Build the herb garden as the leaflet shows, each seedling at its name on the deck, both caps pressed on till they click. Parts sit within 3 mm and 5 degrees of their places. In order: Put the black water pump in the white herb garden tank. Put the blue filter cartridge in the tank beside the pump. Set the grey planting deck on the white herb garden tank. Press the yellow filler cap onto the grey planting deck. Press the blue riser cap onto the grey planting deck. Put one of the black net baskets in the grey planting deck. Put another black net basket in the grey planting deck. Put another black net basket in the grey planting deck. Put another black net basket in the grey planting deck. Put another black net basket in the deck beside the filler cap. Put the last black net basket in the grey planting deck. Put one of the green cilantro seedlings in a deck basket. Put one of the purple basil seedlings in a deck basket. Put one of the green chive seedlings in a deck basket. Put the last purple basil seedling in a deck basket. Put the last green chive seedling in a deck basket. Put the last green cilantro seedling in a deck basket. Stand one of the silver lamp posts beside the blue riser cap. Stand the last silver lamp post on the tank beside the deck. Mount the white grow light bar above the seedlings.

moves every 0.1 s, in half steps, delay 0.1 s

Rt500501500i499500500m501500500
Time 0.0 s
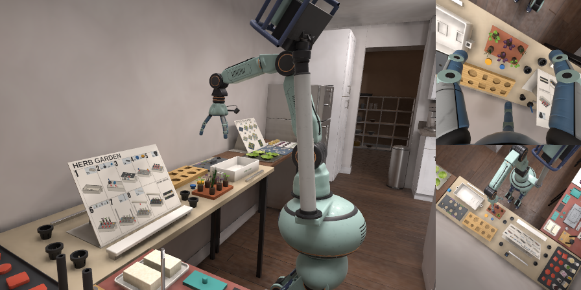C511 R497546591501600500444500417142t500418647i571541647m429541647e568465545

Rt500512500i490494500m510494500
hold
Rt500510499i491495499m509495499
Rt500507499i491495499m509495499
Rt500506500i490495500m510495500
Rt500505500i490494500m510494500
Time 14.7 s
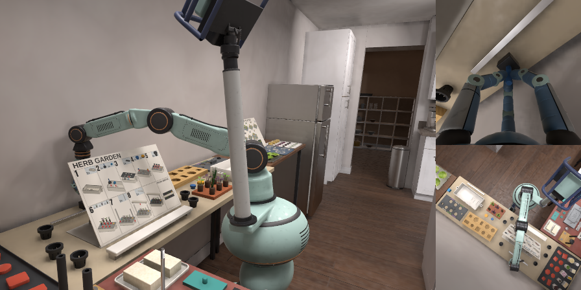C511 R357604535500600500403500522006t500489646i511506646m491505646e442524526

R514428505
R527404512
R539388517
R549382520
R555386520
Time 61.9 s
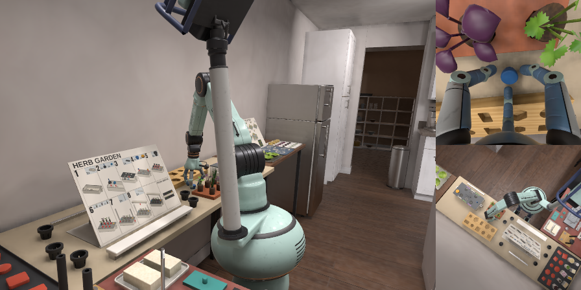C511 R467618603500600500409500459048t500468647i527516647m472516647e486488551

R502500500t500505500i496497500m505498500
hold
R500500500t500505500i496497500m505498500
Rt500505500i495498500m504497500
Rt500505500i495498500m504497500
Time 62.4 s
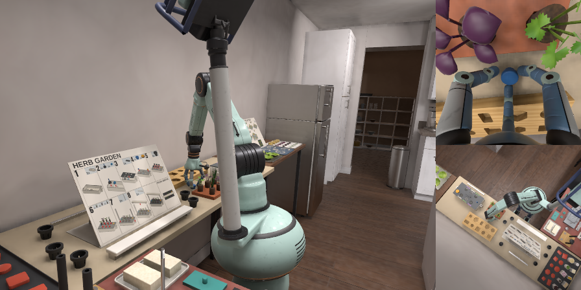C511 R467618603500600500409500459037t500474647i523513647m477514647e487488551

Rt500505500i495498500m504497500
Rt500505500i495497500m505497500
Rt500501500i500499500m502499500
Rt500510495i487492493m513493493
Rt500520490i475485484m525486484
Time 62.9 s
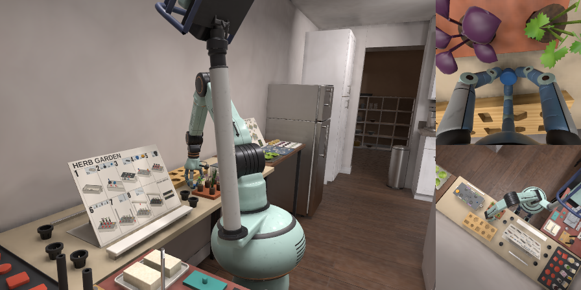C511 R467617603500600500409500459029t500478647i519511647m481511647e487488551

R500500500t500527484i467481475m532481475
R500492500m531482477
R502482502i468482477
R509462517t500525486
R515446533500498500500
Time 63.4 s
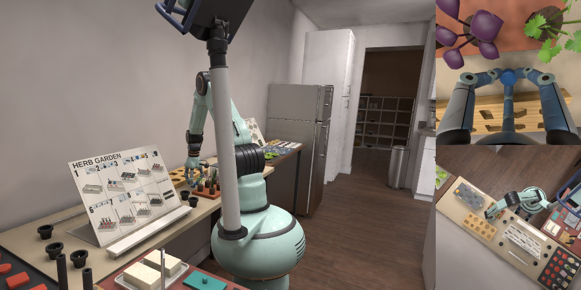C511 R467615604500600500409500459024t500480646i517511646m483511646e487487551

R530440558
R542444575500498500500
R554448584500496500500
R562452583
R568452577500498500500
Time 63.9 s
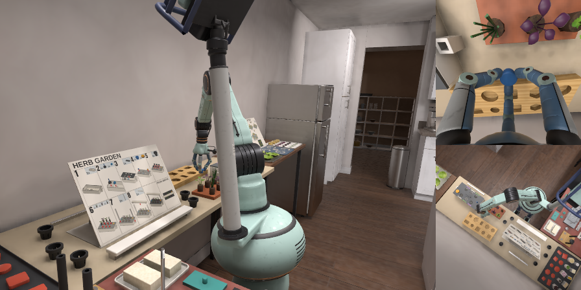C511 R478599622500600500410500457024t500480646i517511646m483511646e494486553

R573452572
R579452568500498498500
R579456562500496498500
R580462558
R574470552502498500500
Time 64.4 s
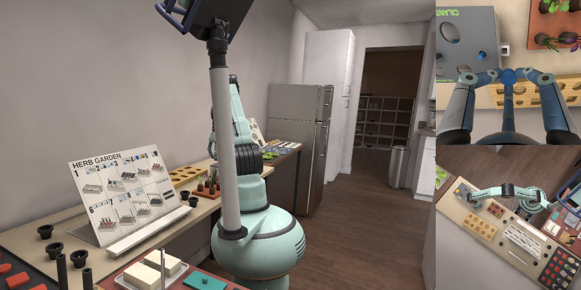C511 R499587641500600500411500455024t500480646i517511646m483511646e504490560

R557488543
R540504531
R519506515500498498500
R508502505i469481477m530481478
hold
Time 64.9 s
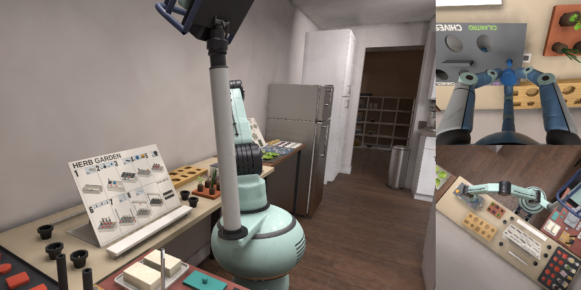C511 R510585649500600500411500454024t500480646i517511646m483511646e510495567

hold
hold
R496526498500500498500
R496550496498500496500
R498556498
R500550500
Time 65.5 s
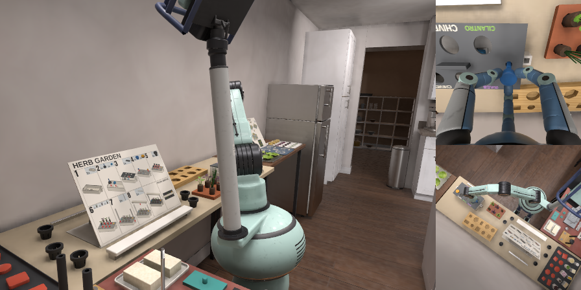C511 R510590648502600499411501454024t500480646i517511646m483510646e509497568

R500528498
hold
hold
hold
hold
R498504502493500489500
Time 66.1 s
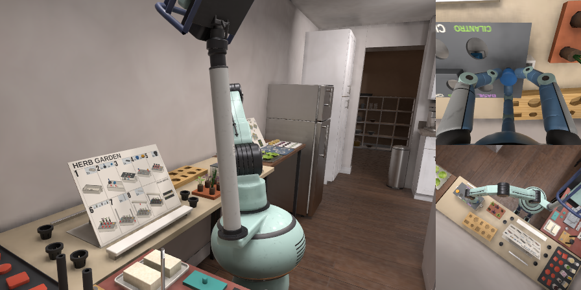C511 R510596648502600499411501454024t500480646i517511646m483510646e509499569

R496506502487502483500
R496510502491502487500
R500516500
R500518500
R500522500
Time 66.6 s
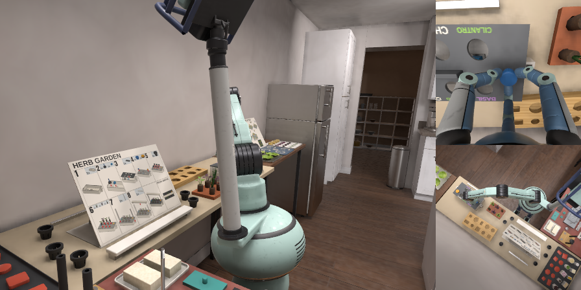C511 R509597649510599494411506454024t500480646i518511646m483510645e507503572

hold
R500520500
R500512500
R500504500
hold
hold
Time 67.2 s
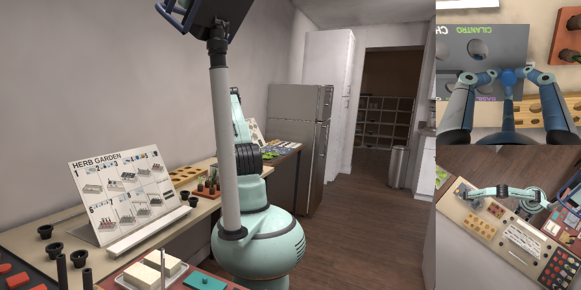C511 R509597649510599494411506454024t500480646i518510646m483510645e507503572

hold
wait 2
R500506500496498498500
R500508500494498494500
R500516500
R500522500
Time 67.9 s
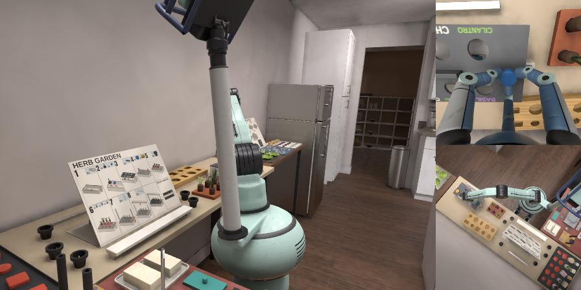C511 R509597649513599492412508453024t500480646i518510646m483510645e506504573

R500528500
R500534500
hold
R502530500
R502520500
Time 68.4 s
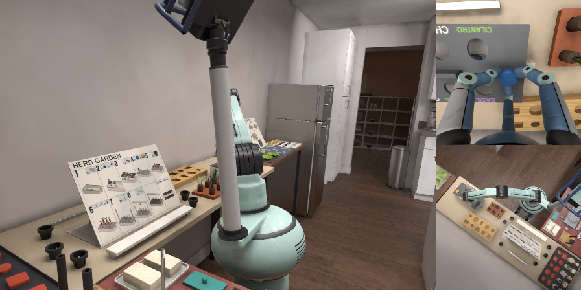C511 R509597649513599493412508453024t500479646i518509645m484509644e506504573

R502508500
R502506500
hold
hold
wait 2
R502504500507500509500
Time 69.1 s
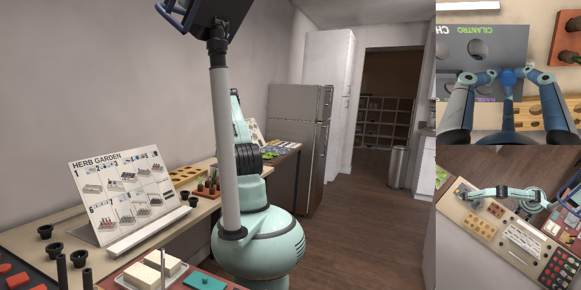C511 R509597649513599492412508453024t500479646i518509646m484509644e506504573

R504502500513500515500
R504502500509500511500
hold
hold
hold
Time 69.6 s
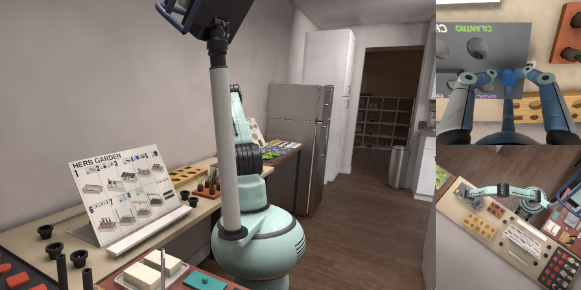C511 R509597649506600498411504454024t500479646i518510645m483509645e508500570

Rm530483478
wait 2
R500504502504500502500
R502506502506500502500
R502510500504500502500
R500516502
R500520502
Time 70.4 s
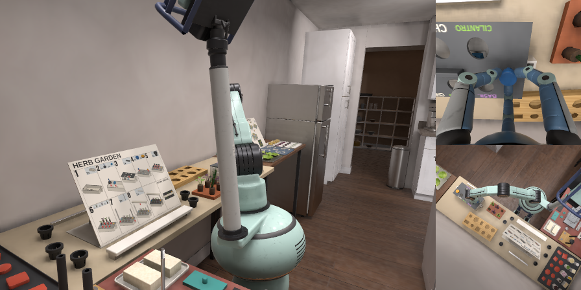C511 R510597649504600501411504454024t500479646i518510645m483510645e508499569

R500524504
R500524504
R500522504
R500512504
R500504504
R500502502
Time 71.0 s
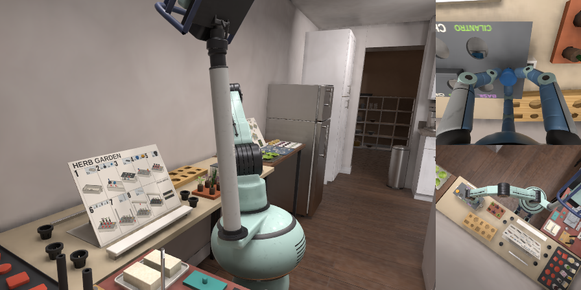C511 R509597649504600501411504454024t500479646i518510645m483510645e508499569

hold
R500504502
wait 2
Rt500514494i483490491m516490491
Rt500499500i499500500m501500500
Rt500498500i502501500m499501500
Rt500496500i503502500m497502500
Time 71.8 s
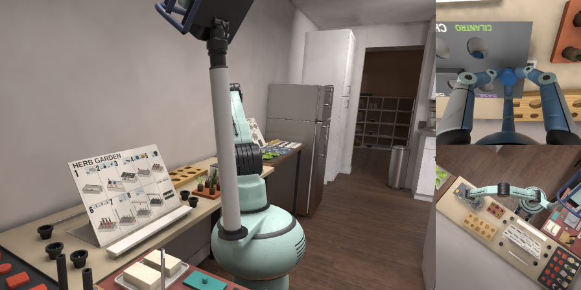C511 R509597649504600501411504454027t500478646i519510646m482510645e508498569

Rt500492500i507504500m492504500
Rt500491500i508505500m490505501
Rt500494500m493504501
Ri503502501
hold
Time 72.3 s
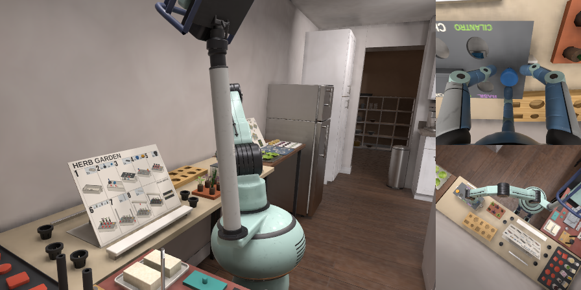C511 R509597649504600501411504454048t500468646i528516646m473516646e508499569

hold
R496470496t500494500i505503500m494503500
R487438489500498500500
R470416472500496500500
R455410454500496500500
R440412439498496502500
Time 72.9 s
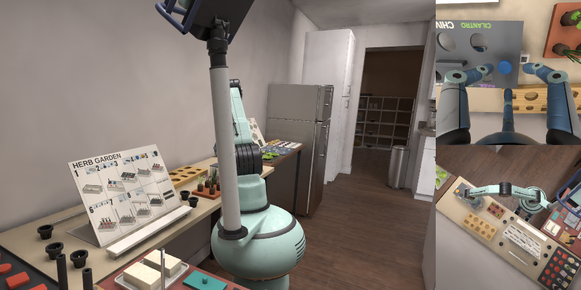C511 R506586646504600502412504453059t500462646i533519647m468518646e507492564

R429422428498496502500
R426434422498496500500
R422440418498496500500
R418446413498496502500
R419450411498496502500
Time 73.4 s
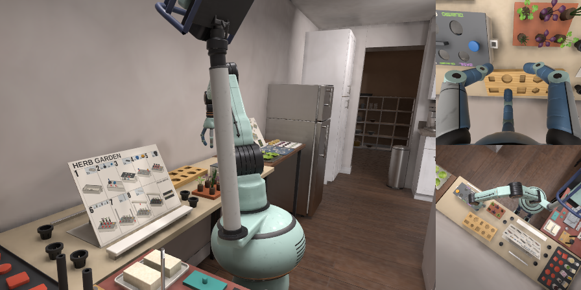C511 R487565627503600502414504449061t500462646i533519646m467519646e501477544

R419456409498496500500
R417460409498496502500
R415462407498496502500
R415462405498496502500
R419466405496496502500
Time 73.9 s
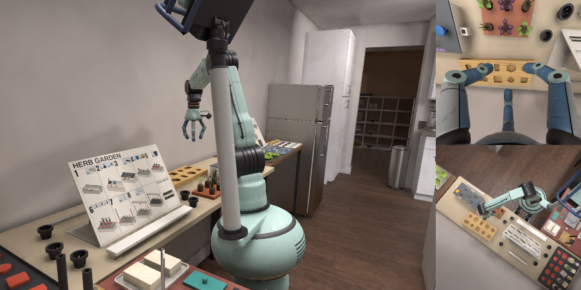C511 R465553602503600502416503446061t500462646i533519646m467519646e498468524

R419468405
R417470403498498502500
R417474401498496502500
R419476402
R417476401498496502500
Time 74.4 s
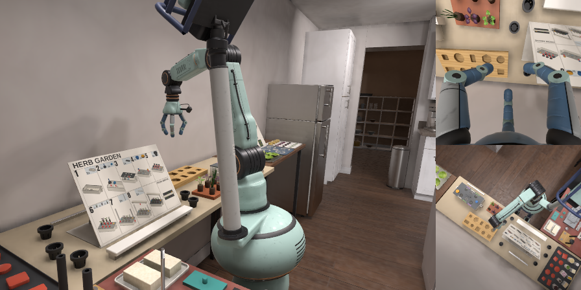C511 R443544576502600502417503444061t500462646i533519646m467519646e499465512

R418478397
R420480398498496502500
R420482396
R422486398498498502500
R424488396496496502500
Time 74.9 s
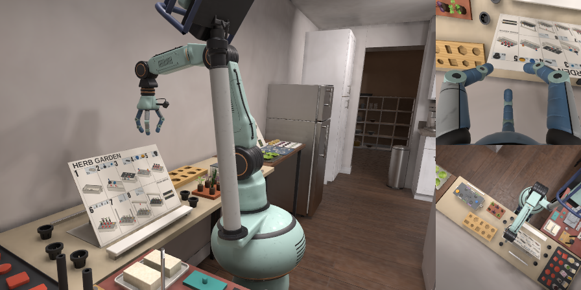C511 R421538548502600502419503441061t500462646i533519646m467519646e496465508

R429490402
R455496436
R482500477
hold
hold
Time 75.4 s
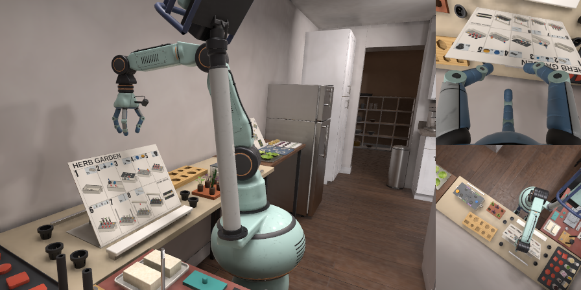C511 R407536529501600501420502440061t500462646i533519646m467519646e490467506

hold
R498500500
R498500500
hold
hold
R469498454500498500500
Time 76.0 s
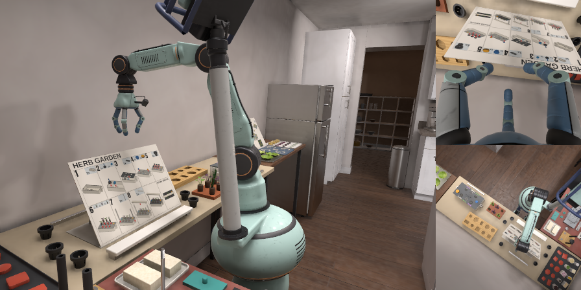C511 R407536529501600500420501440061t500462646i533519646m467519646e490467506

R439498407
R426502388500498500500
R430506388500498500500
R436510389498496500500
R441516387
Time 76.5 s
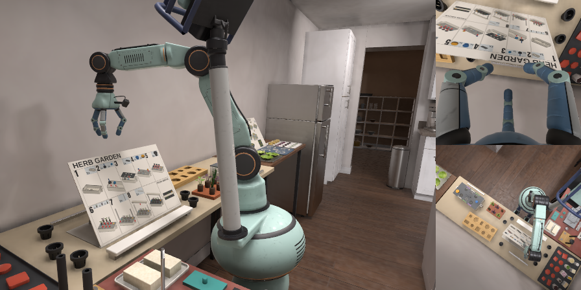C511 R392536507501600501421502438061t500462646i533519646m467519646e478471502

R443526385498498502500
R446534388
R454546390500498502500
R460558391498496502500
R470570397
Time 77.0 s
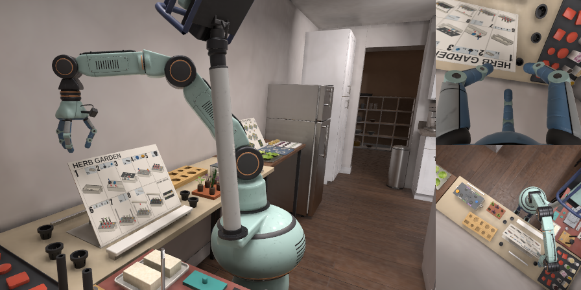C511 R377544476501600501423502437061t500462646i533519646m467519646e462481491

R479582404498498502500
R491596415
R500608426500498500500
R506618442
R509620457498498502500
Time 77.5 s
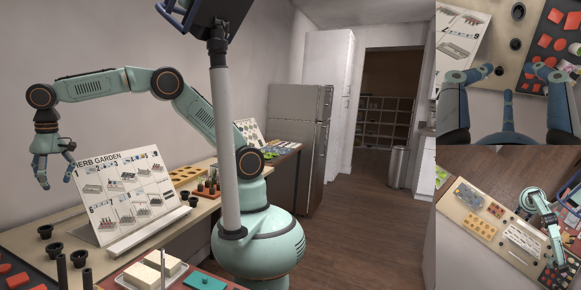C511 R373568451501600501424501435061t500462646i533519646m467519646e453491479

R512618471
R512614481498498502500
R507592490
R504570496
R502536500
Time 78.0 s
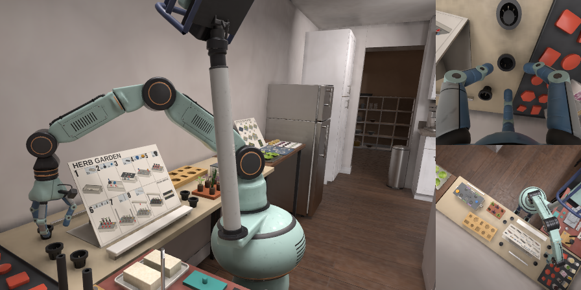C511 R375598443500600500425500433061t500462646i533519646m467519646e448499474

R502512500
hold
hold
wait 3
R500498502
hold
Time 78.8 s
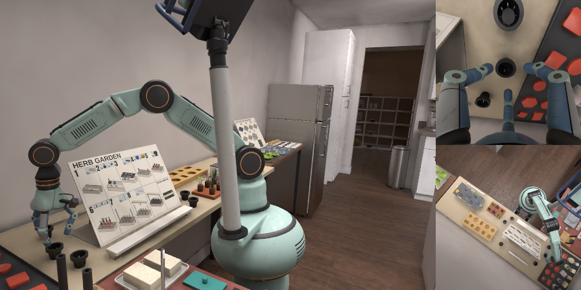C511 R376603443500600500425500433061t500462646i533519646m467519646e447500474

hold
hold
R497518508
R497536514500498500500
R497544510
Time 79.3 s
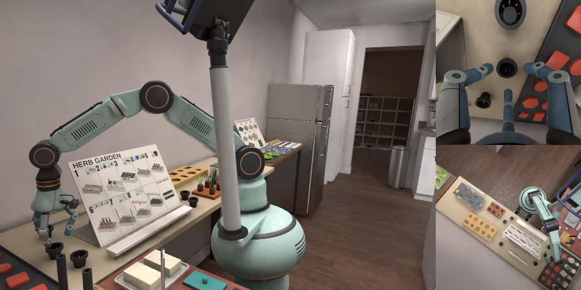C511 R375606445500600500426500433061t500462646i533519646m467519646e446501474

R500540502
R502526500
hold
hold
hold
Rt500504500i496498500m504498500
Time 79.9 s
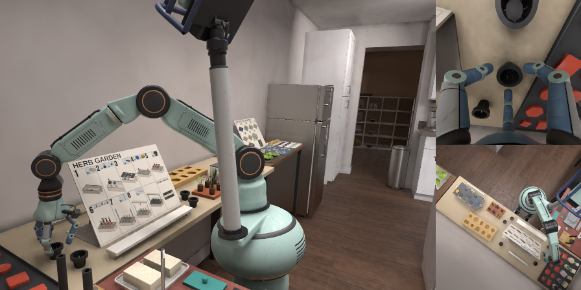C511 R375612446500600500426500433061t500462646i533519646m467519646e444504474

hold
Rt500504500i496498500
Rt500504500i496498500m504498500
Ri496498500
Rt500504500i496498500m503498500
